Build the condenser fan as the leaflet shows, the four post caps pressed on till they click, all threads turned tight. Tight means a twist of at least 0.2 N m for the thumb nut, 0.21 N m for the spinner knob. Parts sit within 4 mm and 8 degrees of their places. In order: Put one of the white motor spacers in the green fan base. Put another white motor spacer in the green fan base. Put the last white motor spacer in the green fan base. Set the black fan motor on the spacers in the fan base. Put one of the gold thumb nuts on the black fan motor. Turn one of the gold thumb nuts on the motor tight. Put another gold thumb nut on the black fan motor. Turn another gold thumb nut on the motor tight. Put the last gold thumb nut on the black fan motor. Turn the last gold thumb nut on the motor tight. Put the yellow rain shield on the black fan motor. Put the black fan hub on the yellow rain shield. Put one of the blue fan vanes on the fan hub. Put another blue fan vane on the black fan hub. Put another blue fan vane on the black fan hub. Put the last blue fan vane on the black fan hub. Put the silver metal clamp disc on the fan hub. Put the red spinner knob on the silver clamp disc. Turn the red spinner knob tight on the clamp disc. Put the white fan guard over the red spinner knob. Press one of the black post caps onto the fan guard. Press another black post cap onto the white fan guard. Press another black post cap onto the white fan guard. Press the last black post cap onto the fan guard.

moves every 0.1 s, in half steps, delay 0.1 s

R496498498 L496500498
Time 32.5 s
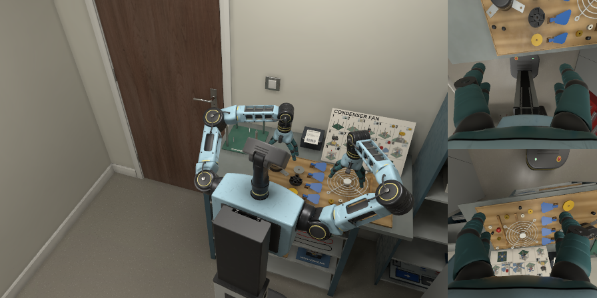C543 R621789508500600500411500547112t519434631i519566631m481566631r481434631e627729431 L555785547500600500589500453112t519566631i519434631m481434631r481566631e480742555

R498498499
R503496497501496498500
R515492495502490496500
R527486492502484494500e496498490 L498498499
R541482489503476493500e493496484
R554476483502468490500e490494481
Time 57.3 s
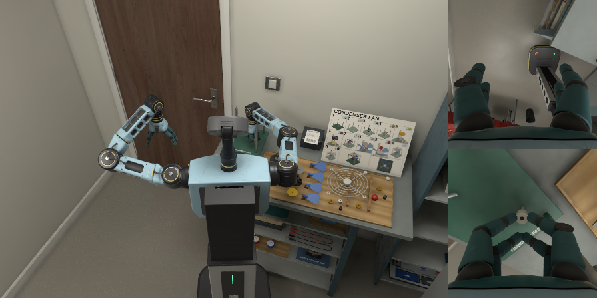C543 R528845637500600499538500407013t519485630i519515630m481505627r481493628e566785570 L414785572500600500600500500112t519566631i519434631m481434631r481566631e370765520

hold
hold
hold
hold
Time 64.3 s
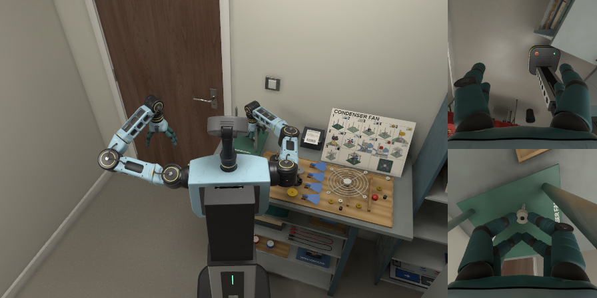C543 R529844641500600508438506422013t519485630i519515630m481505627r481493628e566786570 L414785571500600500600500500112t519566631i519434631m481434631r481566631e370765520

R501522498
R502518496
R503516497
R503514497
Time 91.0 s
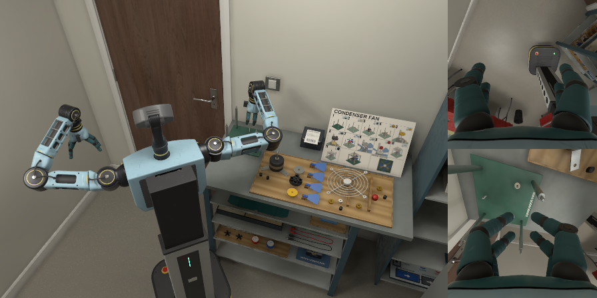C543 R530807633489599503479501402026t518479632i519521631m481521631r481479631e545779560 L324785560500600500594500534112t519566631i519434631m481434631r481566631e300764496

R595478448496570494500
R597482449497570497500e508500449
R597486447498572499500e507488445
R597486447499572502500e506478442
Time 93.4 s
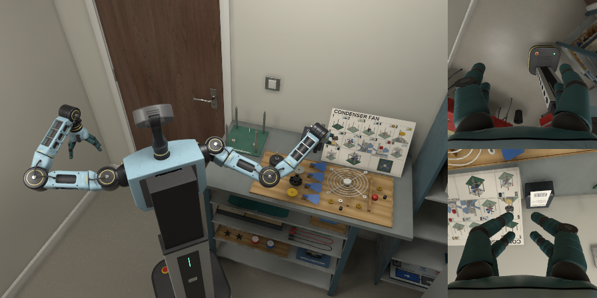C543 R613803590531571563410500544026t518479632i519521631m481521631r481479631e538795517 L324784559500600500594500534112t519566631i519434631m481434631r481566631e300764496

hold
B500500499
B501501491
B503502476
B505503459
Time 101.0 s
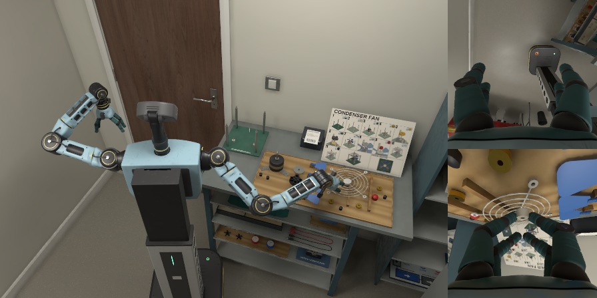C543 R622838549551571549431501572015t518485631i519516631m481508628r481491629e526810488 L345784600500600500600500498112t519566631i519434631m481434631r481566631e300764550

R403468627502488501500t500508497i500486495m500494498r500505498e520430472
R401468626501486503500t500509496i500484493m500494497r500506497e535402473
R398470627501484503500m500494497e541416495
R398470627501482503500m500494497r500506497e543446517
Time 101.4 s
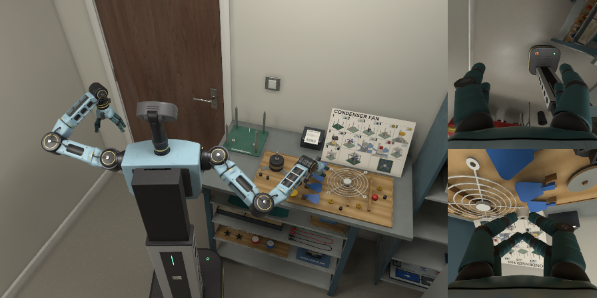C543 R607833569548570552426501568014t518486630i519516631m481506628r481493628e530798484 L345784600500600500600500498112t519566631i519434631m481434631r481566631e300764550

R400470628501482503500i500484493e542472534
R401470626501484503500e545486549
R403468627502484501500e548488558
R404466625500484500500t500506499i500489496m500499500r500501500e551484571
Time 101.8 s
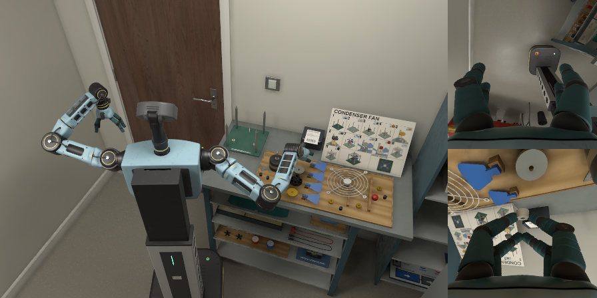C543 R590828591543571556421500561014t518486630i519516631m481506627r481493628e537794491 L345785600500600500600500498112t519566631i519434631m481434631r481566631e300764550

R404466625500484500500t500505499i500491496m500501500r500499500e553478578
R404466623500484500500t500503499i500493497m500503501r500498500e552474590
R404466623500484500500i500493498
R403466622500482500500t500505498i500491497m500499500r500501500
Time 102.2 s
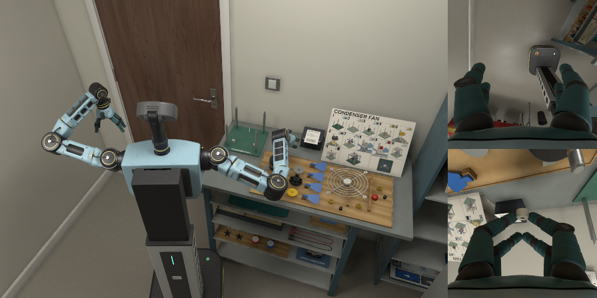C543 R575823612538571559416500554015t519485631i519516630m481508628r481492628e546790505 L345785600500600500600500498112t519566631i519434631m481434631r481566631e300764550

R403466622502482501500t500506498i500490496m500497499r500502499
R403466622502484501500t500507497i500488495m500496498r500504498
R403468622502484501500t500508497i500486495m500495498r500505498
R404474623500486500500t500509496i500485494m500494497r500506497
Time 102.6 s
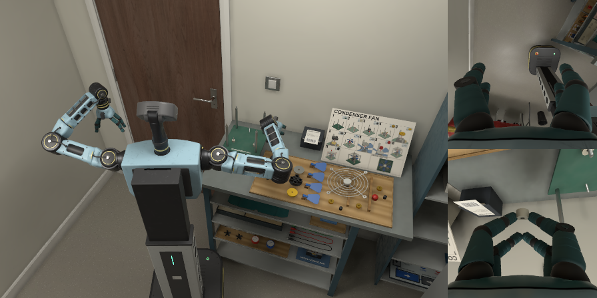C543 R559817632532571563411500546014t519486631i519516630m481507628r481493628e551780525 L345785600500600500600500498112t519566631i519434631m481434631r481566631e300764550

R404482623500486500500t500509497i500484494m500494497r500507497
R405496621502486501500m500494497
R407510617502486501500e467448633
R411536613502488501500r500506498e457456627
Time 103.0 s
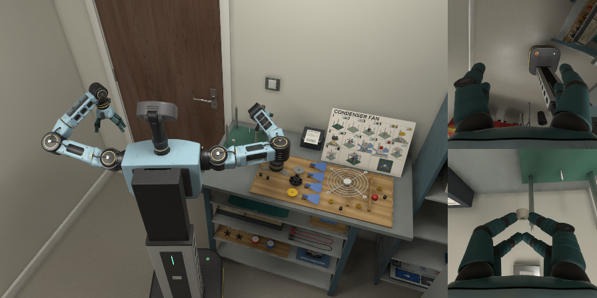C543 R543815653527571565408500539014t519486630i519516630m481506627r481494627e549770547 L345785600500600500600500498112t519566631i519434631m481434631r481566631e299764550

R419562603502488501500e451478620
R434590581502490501500e452508601
R452608558502490501500e462534577
R472606532e473542550
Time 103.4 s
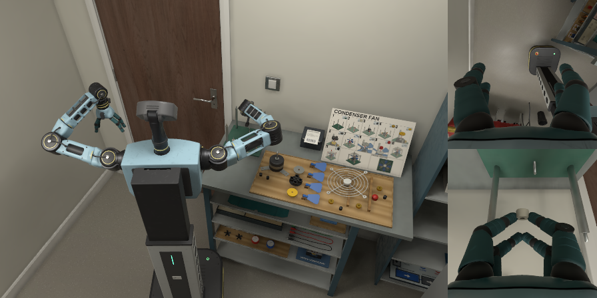C543 R530826670523571566406500533014t519486631i519515630m481506627r481494628e542769565 L345785600500600500600500498112t519566631i519434631m481434631r481566631e299765550

R488588513502494501500
R497558501
R502528496
Rt500508497i500487494m500496498r500503498
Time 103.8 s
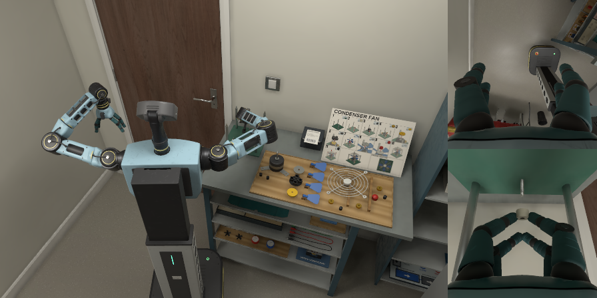C543 R528840673521571567405500530014t519486631i519515630m481506627r481494628e540774568 L345785600500600500600500498112t519566631i519434631m481434631r481566631e299764549

Rt500504499i500492497m500501501r500499501
Rt500503499i500493498m500503501r500497501
hold
Rt500504499
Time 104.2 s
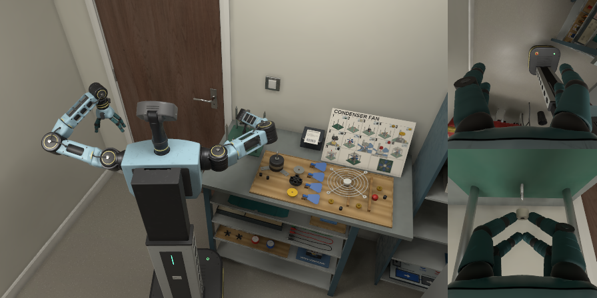C543 R528840673521571567405500530015t519485631i519516631m481508628r481492629e540774568 L345785600500600500600500498112t519566631i519434631m481434631r481566631e299764550

hold
R503498499
hold
hold
hold
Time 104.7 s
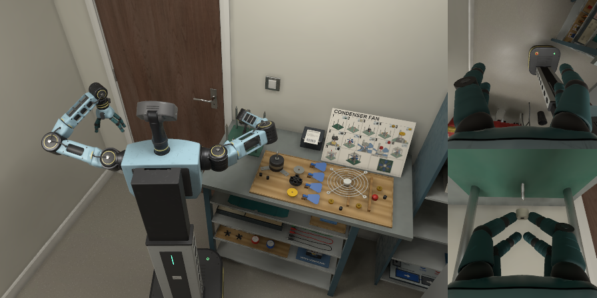C543 R528840673521571567405500530015t519485631i519516631m481509629r481491629e540774568 L345785600500600500600500498112t519566631i519434631m481434631r481566631e299764550

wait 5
R498510495
R498518495500502500500
R497524497
R499522497
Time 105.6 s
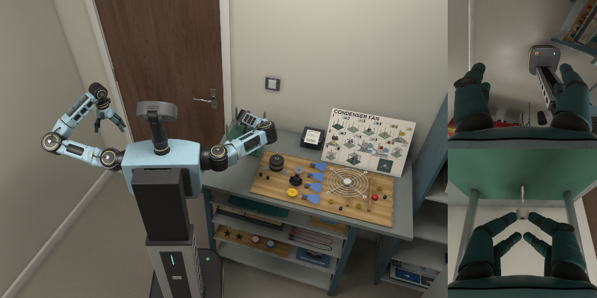C543 R528843673521571567405500531015t519485631i519516631m481509629r481491629e540775569 L345785600500600500600500498112t519566631i519434631m481434631r481566631e299764550

R499520497e496518505
R499516497e497518501
R500514496e499520502
R501510498e497508501
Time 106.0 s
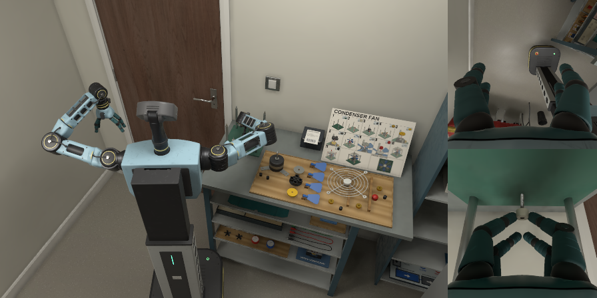C543 R528846673522571567405500531015t519485631i519516631m481509629r481491629e539777569 L345784600500600500600500498112t519566631i519434631m481434631r481566631e299764549

R499508497e498506504
Le501498503
Re499504502
hold
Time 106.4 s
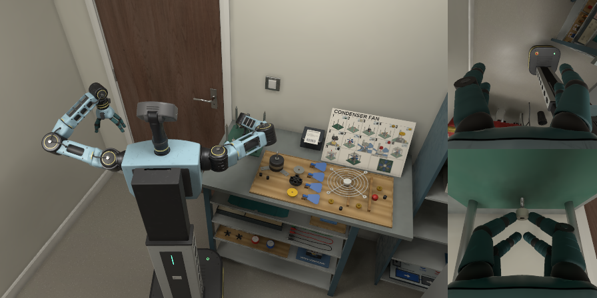C543 R527847673522571567405500531015t519485631i519516631m481509629r481491629e539778569 L345784600500600500600500498112t519566631i519434631m481434631r481566631e300765550

hold
hold
R501508498t500507498i500489496m500496499r500503499
R499518497i500488495m500495498r500504498
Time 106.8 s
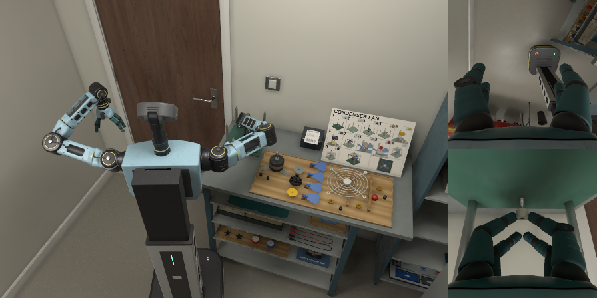C543 R528847673522571567405500531015t519485631i519516631m481509628r481491629e539779569 L345785600500600500600500498112t519566631i519434631m481434631r481566631e300765550

R499526497t500508497m500495498r500505498
R500528496t500508498
R500524496e497520503
R499518497t500505499i500491497m500498500r500502500e497520501
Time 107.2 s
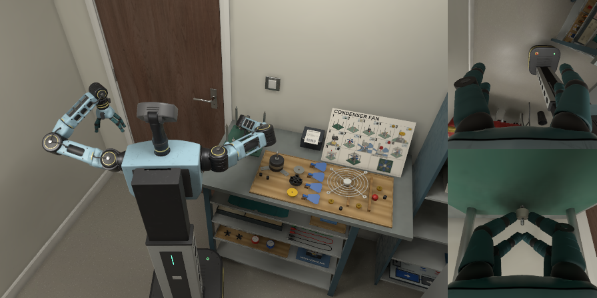C543 R528852673522571567405500531014t519485631i519515630m481506628r481493628e538781570 L345785600500600500600500498112t519566631i519434631m481434631r481566631e300765550

Rt500502499i500497499m500499500r500501500
Rt500499499i500501500m500501500r500499500
Rt500497500i500503500m500503500r500497500
R501500498t500495500i500505500m500505500r500495500
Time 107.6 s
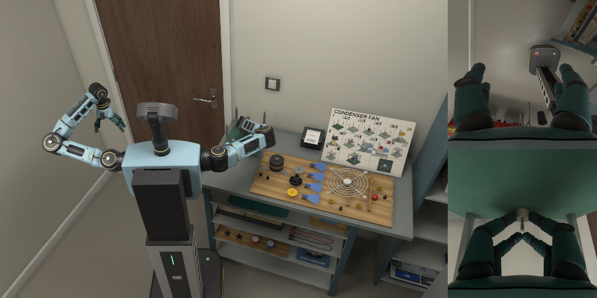C543 R527853673522571567405500531017t518484631i519517631m481508628r481492628e538782570 L345785600500600500600500498112t519566631i519434631m481434631r481566631e300765550

R501500498t500492500i500508500m500511502r500489502
Rt500492500m500512502r500489502
Rt500493500m500510502r500490502
Ri500504500m500507501
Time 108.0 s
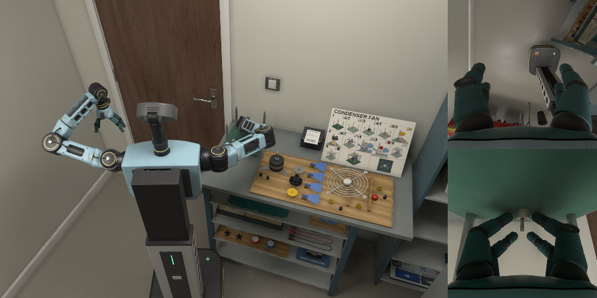C543 R527853673522571567405500531031t518476631i519523631m481518630r481482630e538782570 L345785600500600500600500498112t519566631i519434631m481434631r481566631e300765550

Rt501498500i500503501m500504501r500496501
Rt501498500
Rt500503499i500495499m500496499r500504499
Rt500508498i500488497m500489497r500511497
Rt500512497i500482494m500483494r500517494
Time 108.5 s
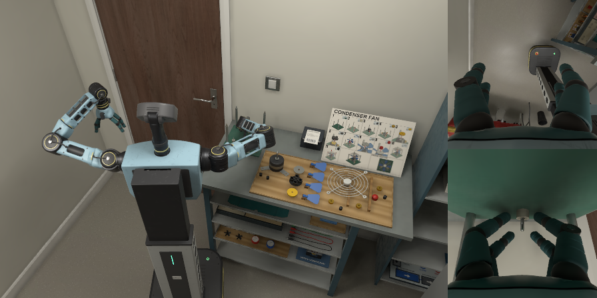C543 R527853673522571567405500531033t519475631i519524631m481520630r481480631e538782570 L345785600500600500600500498112t519566631i519434631m481434631r481566631e300765550

Rt500512497i500483494m500484494r500516494
Rt500496502i500506503m500509503r500491503
Rt500493503i500510504
Rt500492503i500511504
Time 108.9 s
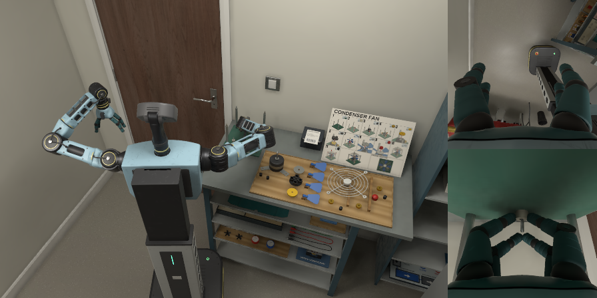C543 R527853673522571567405500531018t519482630i519516629m481511628r481489628e538782570 L345785600500600500600500498112t519566631i519434631m481434631r481566631e300765550

Ri500506502
R501490498t500496501i500501500r500497500
R501472498
R502444496497500501500t500488500i500509499m500511500r500489500
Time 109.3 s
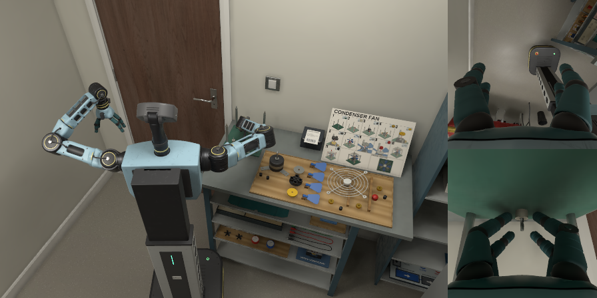C543 R527852673522571567405500531032t518475632i519524632m481522631r481478631e539782569 L345785600500600500600500498112t519566631i519434631m481434631r481566631e300765550

R503416493495500502500t500479499i500522499m500523500r500477500
R505392487490500503500t500476499i500527500m500528500r500472500
R506376481487500505500e514454477
R510370470483500506500r500488499
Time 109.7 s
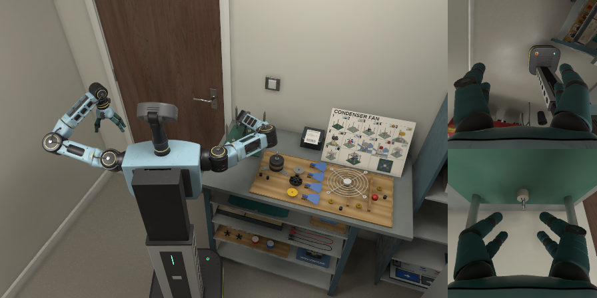C543 R528839672521573565405500531073t518454632i519543632m481543632r481457632e541777566 L345785600500600500600500498112t519566631i519434631m481434631r481566631e300765550

R517370459480500507500i500505499
R523380443477500508500
R530390426475502509500
R537408409473502508500
